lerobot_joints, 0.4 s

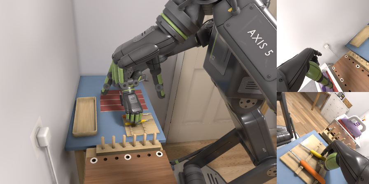R joints 55 19 -74 81 90 -70 -64, 406 23 24, 0 -1 -100, -43 90 0, 5, tips 15 32 124, 15 62 126, 6 44 74, -10 41 65, -21 39 59. L joints 71 74 -33 117 79 -98 35, 424 355 377, 0 0 -100, -100 0 0, 72, tips 15 12 123, 15 -106 124, 6 -43 75, -10 -40 66, -22 -39 60. Torso joints 433. Base. Camera 423 676 565, -3 -86 -50, -100 -1 7
{"right_j1.pos": 55.2, "right_j2.pos": 19.1, "right_j3.pos": -74.0, "right_j4.pos": 81.3, "right_j5.pos": 89.9, "right_j6.pos": -69.5, "right_j7.pos": -63.9, "right_grip.pos": 5, "right_thumb_x.pos": 14.8, "right_thumb_y.pos": 32.3, "right_thumb_z.pos": 124.2, "right_index_x.pos": 15.3, "right_index_y.pos": 61.6, "right_index_z.pos": 125.5, "right_middle_x.pos": 6.2, "right_middle_y.pos": 43.6, "right_middle_z.pos": 73.9, "right_ring_x.pos": -10.2, "right_ring_y.pos": 40.7, "right_ring_z.pos": 65.5, "right_little_x.pos": -21.3, "right_little_y.pos": 39.3, "right_little_z.pos": 59.3, "left_j1.pos": 71.4, "left_j2.pos": 73.5, "left_j3.pos": -33.5, "left_j4.pos": 116.8, "left_j5.pos": 78.8, "left_j6.pos": -97.8, "left_j7.pos": 35.3, "left_grip.pos": 75, "left_thumb_x.pos": 15.2, "left_thumb_y.pos": 12.3, "left_thumb_z.pos": 123.0, "left_index_x.pos": 15.4, "left_index_y.pos": -105.6, "left_index_z.pos": 123.8, "left_middle_x.pos": 6.3, "left_middle_y.pos": -43.2, "left_middle_z.pos": 74.8, "left_ring_x.pos": -10.0, "left_ring_y.pos": -40.0, "left_ring_z.pos": 65.9, "left_little_x.pos": -21.8, "left_little_y.pos": -39.1, "left_little_z.pos": 59.7, "t1.pos": 433.2, "forward.pos": 0.0, "left.pos": 0.0, "turn_left.pos": 0.0}

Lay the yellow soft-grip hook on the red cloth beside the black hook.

{"right_j1.pos": 55.2, "right_j2.pos": 19.1, "right_j3.pos": -74.0, "right_j4.pos": 81.4, "right_j5.pos": 89.9, "right_j6.pos": -69.5, "right_j7.pos": -63.8, "right_grip.pos": 0, "right_thumb_x.pos": 14.8, "right_thumb_y.pos": 36.2, "right_thumb_z.pos": 124.2, "right_index_x.pos": 15.8, "right_index_y.pos": 56.6, "right_index_z.pos": 125.5, "right_middle_x.pos": 6.3, "right_middle_y.pos": 43.7, "right_middle_z.pos": 73.8, "right_ring_x.pos": -10.3, "right_ring_y.pos": 40.6, "right_ring_z.pos": 64.7, "right_little_x.pos": -20.9, "right_little_y.pos": 39.4, "right_little_z.pos": 59.4, "left_j1.pos": 71.4, "left_j2.pos": 73.5, "left_j3.pos": -33.5, "left_j4.pos": 116.8, "left_j5.pos": 78.8, "left_j6.pos": -97.8, "left_j7.pos": 35.3, "left_grip.pos": 74, "left_thumb_x.pos": 15.1, "left_thumb_y.pos": 12.0, "left_thumb_z.pos": 123.1, "left_index_x.pos": 15.6, "left_index_y.pos": -105.7, "left_index_z.pos": 124.2, "left_middle_x.pos": 6.4, "left_middle_y.pos": -43.2, "left_middle_z.pos": 74.7, "left_ring_x.pos": -10.0, "left_ring_y.pos": -39.9, "left_ring_z.pos": 65.8, "left_little_x.pos": -21.5, "left_little_y.pos": -39.1, "left_little_z.pos": 59.7, "t1.pos": 433.2, "forward.pos": 0.0, "left.pos": -0.1, "turn_left.pos": 0.0}
